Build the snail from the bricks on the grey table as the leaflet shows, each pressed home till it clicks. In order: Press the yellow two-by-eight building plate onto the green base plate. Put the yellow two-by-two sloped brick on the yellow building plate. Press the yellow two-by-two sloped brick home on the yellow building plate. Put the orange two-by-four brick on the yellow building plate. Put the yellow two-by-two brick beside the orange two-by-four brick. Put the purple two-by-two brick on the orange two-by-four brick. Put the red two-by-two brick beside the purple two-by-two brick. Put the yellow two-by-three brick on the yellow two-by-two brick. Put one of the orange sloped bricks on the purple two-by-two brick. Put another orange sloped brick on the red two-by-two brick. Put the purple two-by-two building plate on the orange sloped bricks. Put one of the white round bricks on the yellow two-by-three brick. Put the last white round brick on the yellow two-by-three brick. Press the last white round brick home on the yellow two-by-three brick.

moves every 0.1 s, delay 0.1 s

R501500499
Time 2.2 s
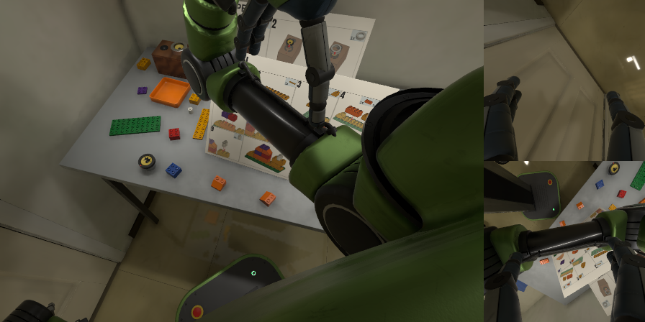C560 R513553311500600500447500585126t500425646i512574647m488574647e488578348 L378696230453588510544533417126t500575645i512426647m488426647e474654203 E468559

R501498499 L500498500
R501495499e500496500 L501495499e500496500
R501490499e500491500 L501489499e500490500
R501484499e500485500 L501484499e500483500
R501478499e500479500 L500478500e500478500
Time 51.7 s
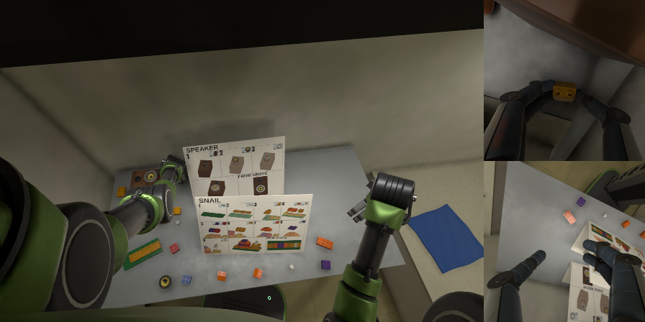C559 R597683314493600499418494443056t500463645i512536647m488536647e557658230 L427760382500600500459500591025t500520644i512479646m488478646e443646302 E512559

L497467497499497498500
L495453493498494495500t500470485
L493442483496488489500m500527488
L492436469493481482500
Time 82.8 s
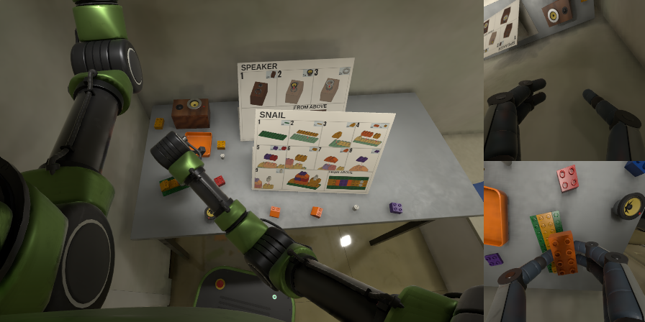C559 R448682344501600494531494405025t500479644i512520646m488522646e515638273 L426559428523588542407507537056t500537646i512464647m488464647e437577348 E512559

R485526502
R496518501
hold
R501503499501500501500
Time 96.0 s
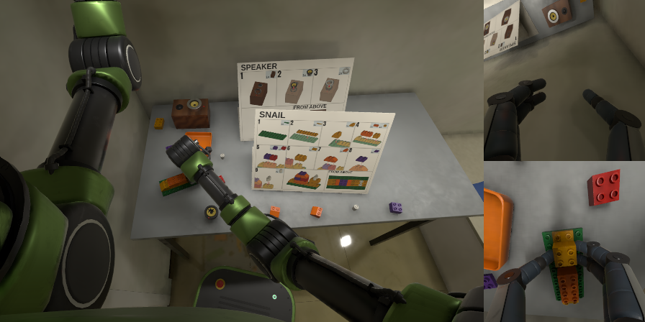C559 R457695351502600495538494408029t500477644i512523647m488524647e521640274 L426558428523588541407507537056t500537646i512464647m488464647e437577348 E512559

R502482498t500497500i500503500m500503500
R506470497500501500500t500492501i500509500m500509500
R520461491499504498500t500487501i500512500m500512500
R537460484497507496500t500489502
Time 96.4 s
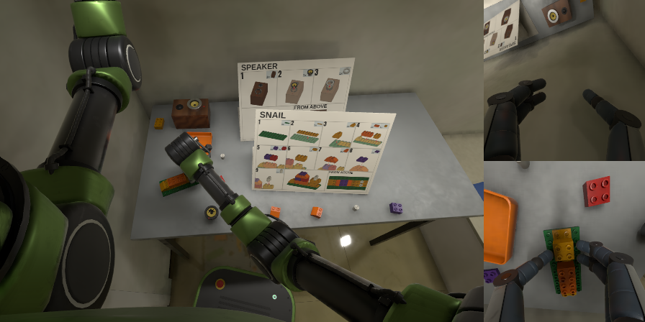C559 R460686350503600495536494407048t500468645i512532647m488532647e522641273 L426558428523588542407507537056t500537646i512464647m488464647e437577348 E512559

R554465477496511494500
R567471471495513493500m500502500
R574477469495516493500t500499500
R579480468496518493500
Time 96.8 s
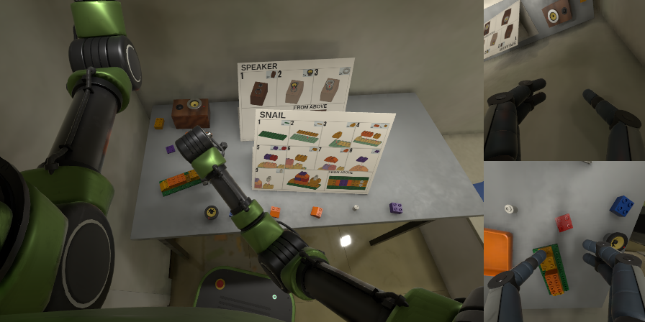C560 R477678343508599490524489404056t500463646i512536647m488536647e530647268 L426558428523588541407507537056t500537646i512464647m488464647e437577348 E512559

R580483469496520494500
R582484471496521494500
R583487475497524495500
R585489478497526495500
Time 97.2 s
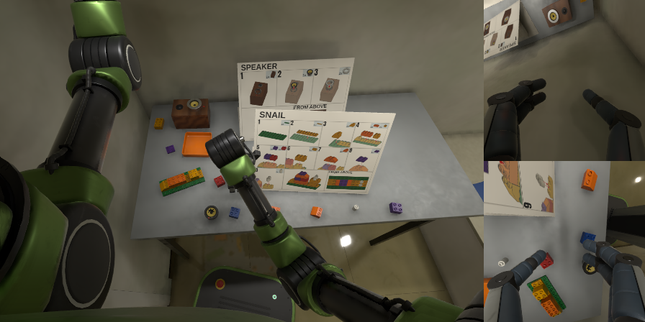C559 R503673334510598485501485401056t500463645i512536646m488536647e540653260 L426558428523588542407507537056t500537646i512464647m488464647e437577348 E512559

R586493482497529495500
R587496485496531496500
R587499488497534496500
R588502490497536496500
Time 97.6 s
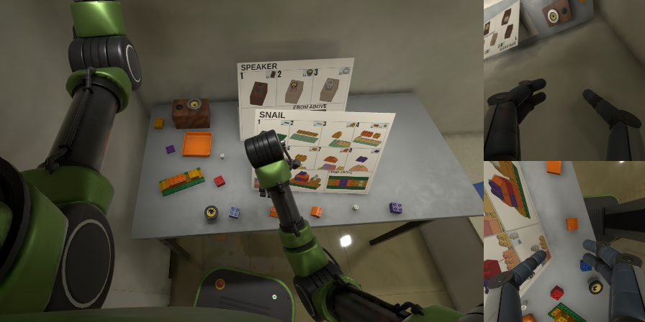C559 R530671329507597479469482407056t500463645i512536646m488536647e549655255 L425558428523588542407507537056t500537646i512464647m488464647e436577348 E512559

R588504491498537496500
R588505492498537496500
R588507492499537496500
R588508492500536495500
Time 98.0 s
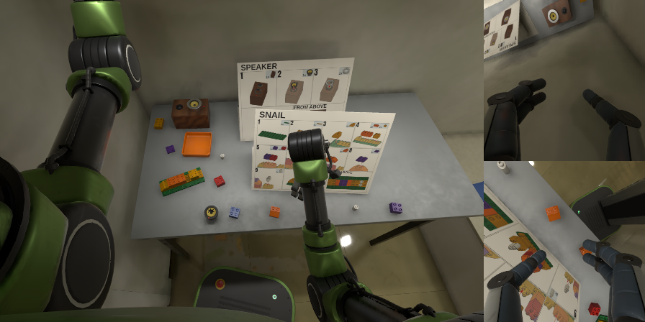C559 R557672327501597475434482427056t500463645i512536646m488536647e556656253 L425558428523588542407507537056t500537646i512464647m488464647e436577348 E512559

R588508491502536495500
R588508491503534494500
R589509491504533494500
R588509491506532493500
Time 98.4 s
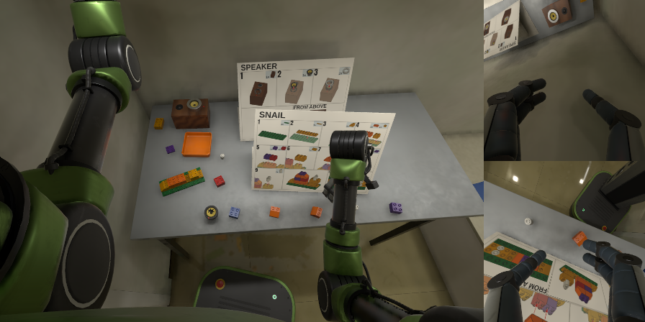C559 R588675325496598478409487461056t500463645i512536646m488536647e561656253 L425558428523588542407507537056t500537646i512464647m488464647e436577348 E512559

R588509490507532493500
R588510490509532493500
R588512490510532493500
R585515490512531494500
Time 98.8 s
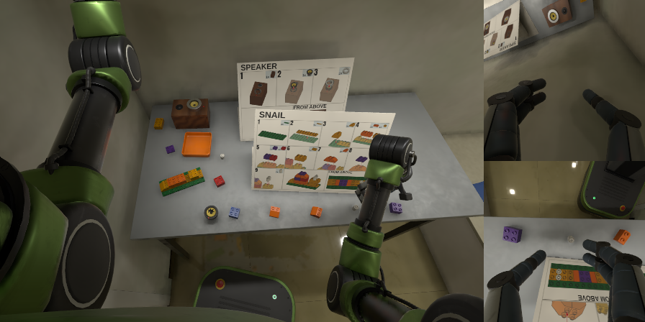C559 R615679322496599489400496495056t500463645i512536646m488536647e567656254 L425558428523588542407507537056t500537646i512464647m488464647e436577348 E512559

R574520491511527494500
R560526492510521495500
R539529494506514496500
R521527497
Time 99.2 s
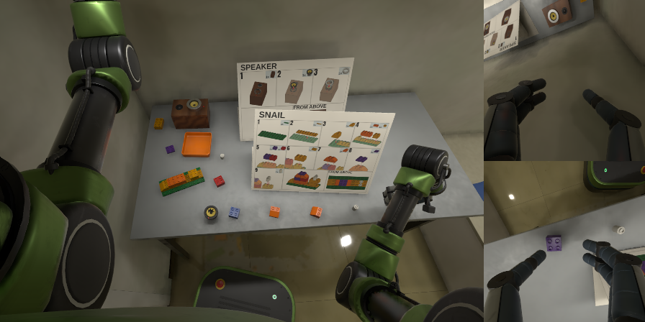C559 R632686320499600499401499516056t500463645i512536646m488536647e571655254 L425558428523588542407507537056t500537646i512464647m488464647e436577348 E512559

R508519499
R503510499501501499500
hold
hold
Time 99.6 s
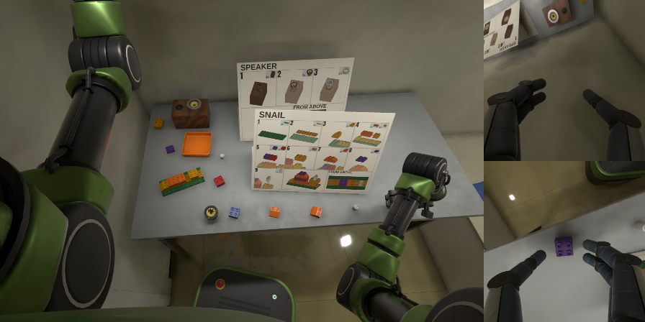C559 R635690320500600500402500519056t500463645i512536646m488536647e571655253 L425558428523588542407507537056t500537646i512464647m488464647e436577348 E512559

R500500499
hold
hold
hold
R499500500
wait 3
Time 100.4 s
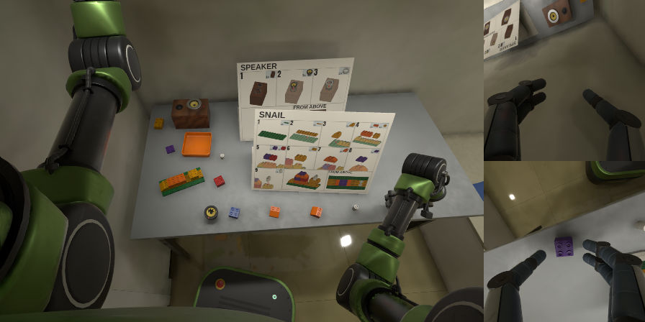C559 R635691320500600500402500519056t500463645i512536646m488536647e571655253 L425558428523588542407507537056t500537646i512464647m488464647e436577348 E512559

R501508500t500504500i500496500m500496500
R502516500t500505500i500495500m500495500
R502521500t500505500m500495500
R501520500t500505500i500495500m500495500
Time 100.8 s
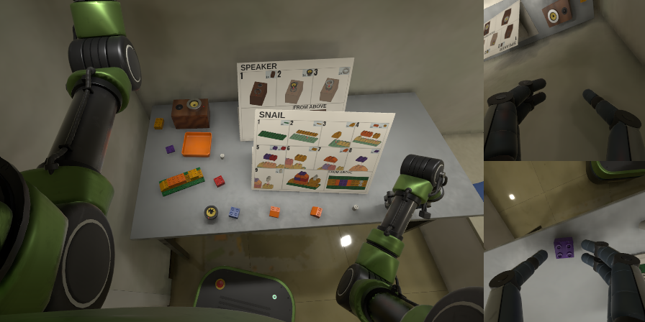C559 R635695321500600500402500519047t500468645i512532647m488531647e571655253 L425558428523588542407507537056t500537646i512464647m488464647e436577348 E512559

R500513500t500505500i500495500m500495500
Rt500505500i500495500m500495500
Rt500505500i500495500m500495500
R500500499t500505500i500495500m500495500
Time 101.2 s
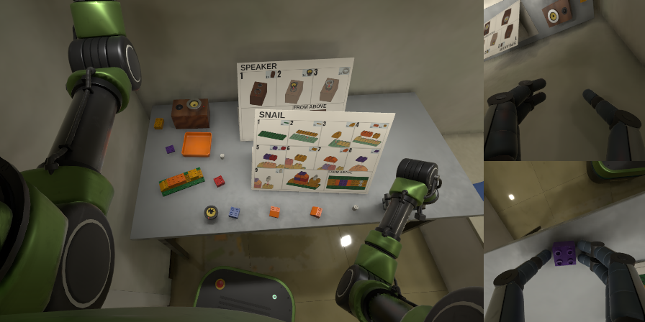C559 R635698321500600500402500519036t500473645i512526647m488526647e571655253 L425558428523588542407507537056t500537646i512464647m488464647e436577348 E512559

Rt500505500i500495500m500495500
Rt500505500i500495500m500495500
Rt500505500i500495500m500495500
Rt500501500i500499500m500499500
Rt500514495i500490497m500490497
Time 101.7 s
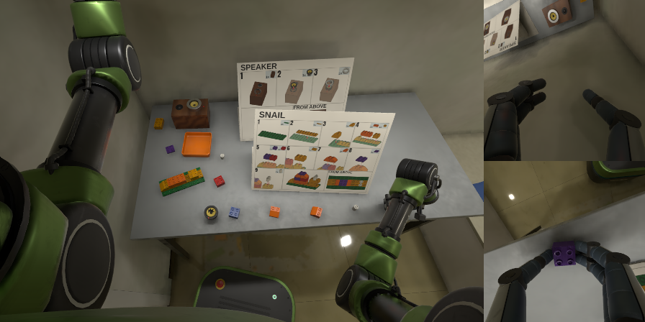C559 R635698321500600500402500519029t500477646i512522647m488522647e571655252 L425558428523588542407507537056t500537646i512464647m488464647e436577348 E512559

Rt500526488i500481492m500480492
R499493499500499500500t500534481i500473488m500473488
R496480500499498500500t500531483
R484470502498495501500t500531484m500472488
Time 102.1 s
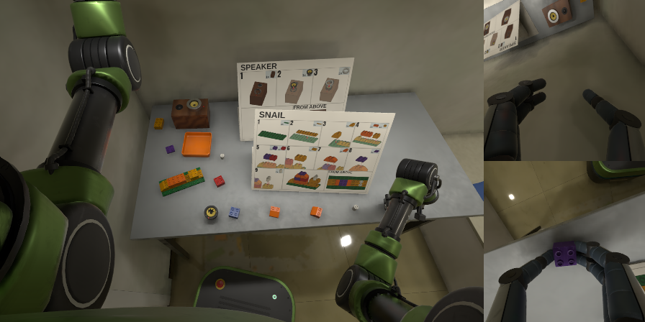C559 R635696321500600500402500518025t500480644i512522646m488522647e571655252 L425558428523588542407507537056t500537646i512464647m488464647e436577348 E512559

R466467505495489501500i500472489
R446471506492483502500t500530485
R430477508490478503500
R421482508490475504500
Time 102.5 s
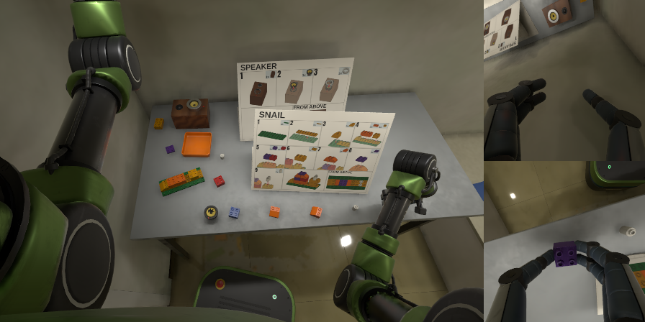C559 R621687323499600493400500503025t500480644i512522646m488522647e567656252 L425558428523588542407507537056t500537646i512464647m488464647e436577348 E512559

R417486508490474504500
R415488508491473505500
R415488509493473505500
R414489508494472505500
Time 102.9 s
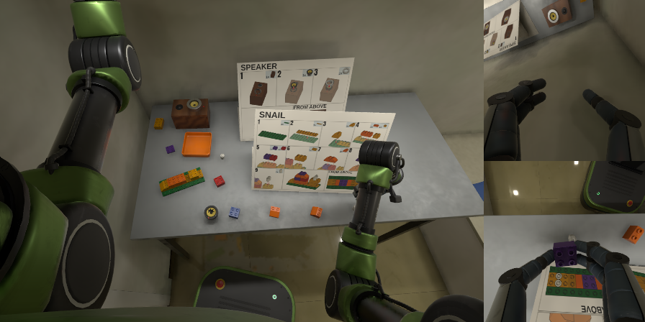C559 R597683325499599483403496478025t500480644i512522647m488522647e562657251 L425558428523588542407507537056t500537646i512464647m488464647e436577348 E512559

R414489508495472505500
R414490507496471505500
R414490507498471505500
R414490507499470505500
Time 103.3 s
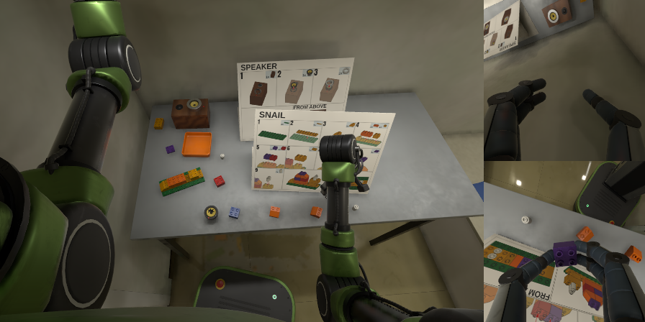C559 R567679328502597478417489446025t500480644i512522647m488522647e557657251 L425558428523588542407507537056t500537646i512464647m488464647e436577348 E512559

R413490507499469504500
R413491506500469504500
R413492506501469504500
R413493506501469504500
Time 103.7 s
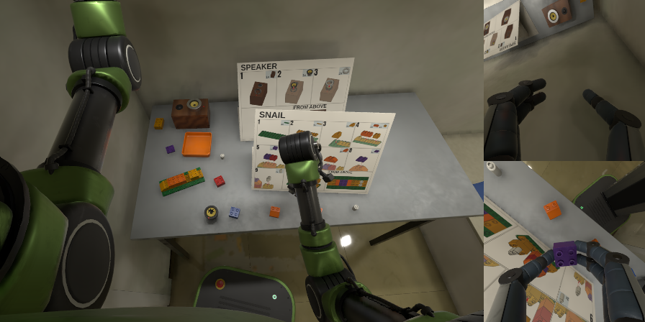C559 R539676330506597478440486421025t500480644i512522647m488522647e551656254 L425558428523588542407507537056t500537646i512464647m488464647e436577348 E512559

R413494506501469504500
R413495506501470504500
R413497507501471504500
R413499508501473505500
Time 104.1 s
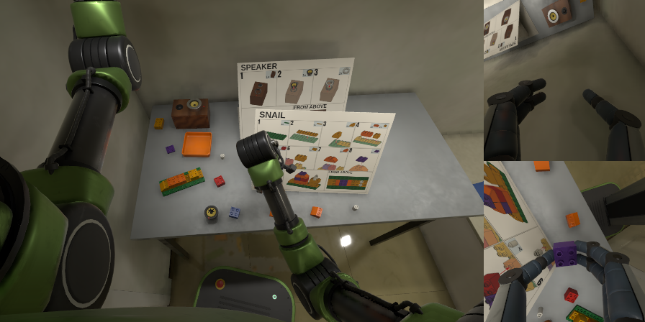C559 R515675332510598481466486407025t500480644i512522647m488522647e542653259 L425558428523588542407507537056t500537646i512464647m488464647e436577348 E512559

R414500510500474505500
R414502511500475505500t500529486i500472488
R414503512501476505500
R414503513502477505500
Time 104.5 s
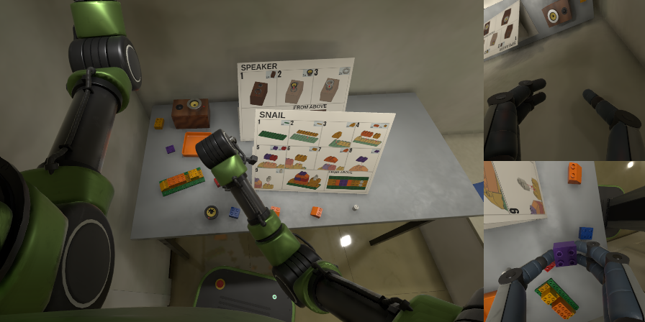C559 R488675336511598484495485401025t500480644i512522646m488522647e531648266 L425558428523588542407507537056t500537646i512464647m488464647e437577348 E512559

R414503514503478506500
R415505514503478507500
R416507514504478508500
R422513512505480509500
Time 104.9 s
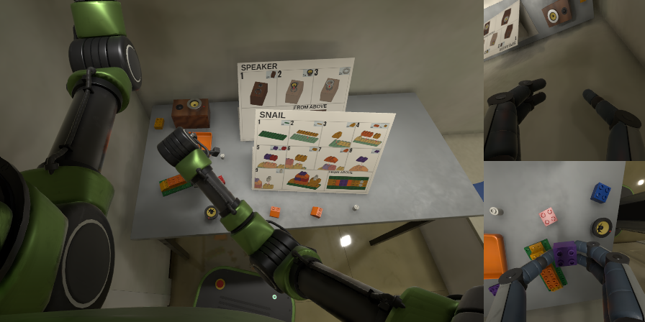C559 R461676340509599489520487403025t500480644i512522646m488522647e518640272 L426558428523588542407507537056t500537646i512464647m488464647e437577348 E512559

R434520509505484508500
R453526505504488507500
R473527502
R489523500
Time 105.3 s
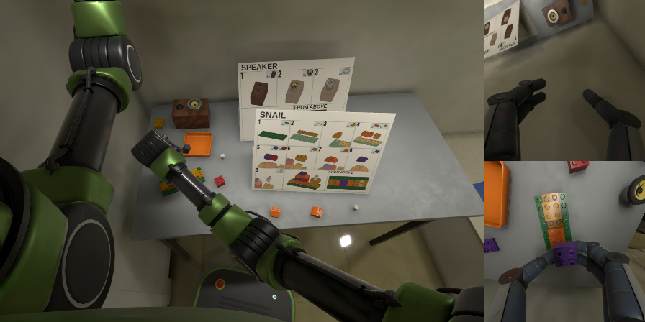C560 R440684343504600494538493408025t500480644i512522646m488522647e510634274 L426558428523588542407507537056t500537646i512464647m488464647e437577348 E512559

R497514500
R500506500501500501500i500472487m500471487
hold
hold
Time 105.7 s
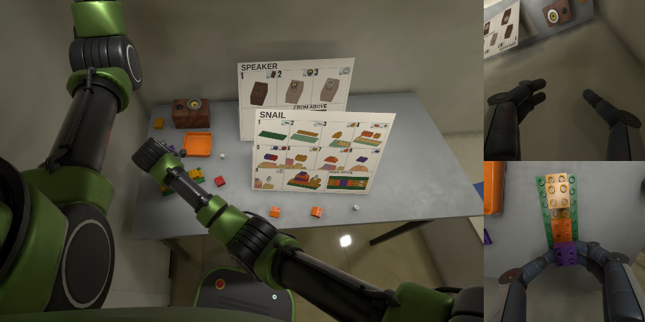C559 R438688344502600495539494408025t500480644i512522646m488522647e510634274 L426558428523588542407507537056t500537646i512464647m488464647e437577348 E512559

hold
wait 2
R502499499
hold
hold
